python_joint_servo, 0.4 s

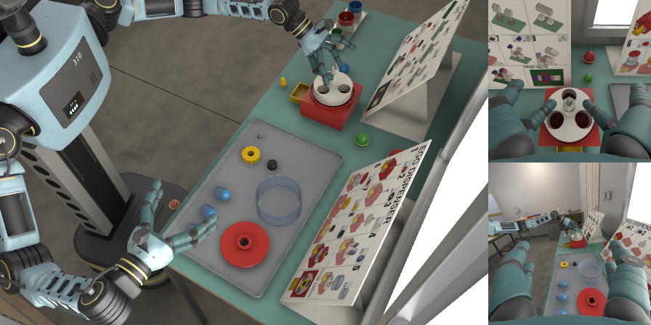R joints 39 45 -4 84 -54 83 -141, 532 -243 330, 21 98 -7, 97 -21 -13, 112, tips 19 -66 131, 19 66 131, -19 66 131, -19 -66 131. L joints 58 51 -44 75 64 -51 91, 712 356 183, 78 -17 -61, -21 -98 0, 112, tips 19 88 118, 19 -71 126, -19 -29 131, -19 29 131. Torso joints 653. Base. Camera 822 -546 1061, -24 50 -83, 94 34 -7
right.servo_j([0.674, 0.792, -0.074, 1.459, -0.946, 1.456, -2.461])
right.gripper.move(0.112)
right.move_thumb(0.019, -0.066, 0.131)
right.move_index(0.019, 0.066, 0.131)
right.move_middle(-0.019, 0.066, 0.131)
right.move_ring(-0.019, -0.066, 0.131)
left.servo_j([1.013, 0.885, -0.762, 1.306, 1.119, -0.882, 1.585])
left.gripper.move(0.112)
left.move_thumb(0.019, 0.088, 0.118)
left.move_index(0.019, -0.071, 0.126)
left.move_middle(-0.019, -0.029, 0.131)
left.move_ring(-0.019, 0.029, 0.131)
torso.move(0.653)
base.move(0.000, 0.000, 0.000)

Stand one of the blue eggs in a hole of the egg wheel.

left.servo_j([1.062, 0.897, -0.775, 1.327, 1.128, -0.924, 1.608])
left.move_thumb(0.019, 0.092, 0.115)
left.move_index(0.019, -0.079, 0.123)
left.move_middle(-0.019, -0.028, 0.131)
left.move_ring(-0.019, 0.029, 0.130)
